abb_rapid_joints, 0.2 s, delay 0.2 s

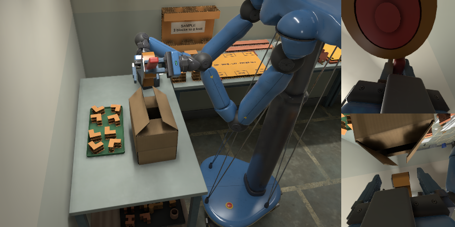R joints 2 33 87 70 -109 115, 582 -38 299, -8 90 -44, -100 -9 0, 94. L joints -25 11 138 -37 -65 -117, 573 117 463, 99 14 0, -10 70 -71, 26. Torso joints 714. Base. Camera 568 1055 1048, -7 -75 -66, -100 7 3
T_ROB_R: MoveAbsJ [2.5,32.6,87.2,70.3,-108.7,114.8], vmax, fine, tool0;
T_ROB_R: g_MoveTo 94.0;
T_ROB_L: MoveAbsJ [-25.5,11.4,138.2,-37.3,-65.1,-117.2], vmax, fine, tool0;
T_ROB_L: g_MoveTo 26.2;
Set_torso [713.5];
Set_base [0.0,0.0,0.0];

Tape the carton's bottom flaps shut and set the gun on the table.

T_ROB_R: MoveAbsJ [3.6,29.5,81.8,75.5,-104.5,108.0], vmax, fine, tool0;
T_ROB_L: MoveAbsJ [-25.6,11.4,138.2,-37.4,-65.2,-116.8], vmax, fine, tool0;
T_ROB_L: g_MoveTo 0.0;
Set_base [-0.1,-0.2,0.0];
